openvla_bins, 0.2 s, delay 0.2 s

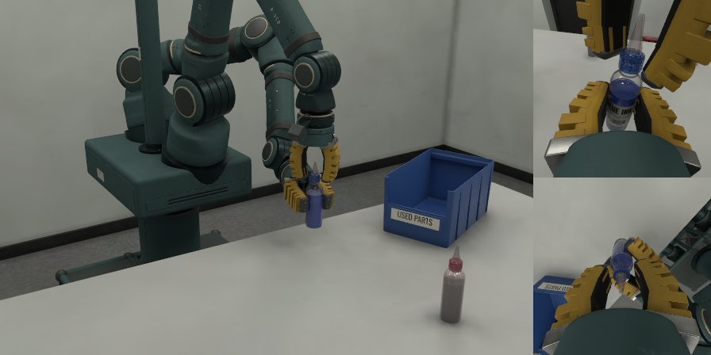R 92 -8 1241, 1 94 35, -95 -10 29, 32. L 93 46 1263, 31 49 -82, -95 11 -29, 29. Camera 584, -1 -94 -35

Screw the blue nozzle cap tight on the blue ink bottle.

128 128 128 128 127 128 0 128 128 128 128 128 128 15
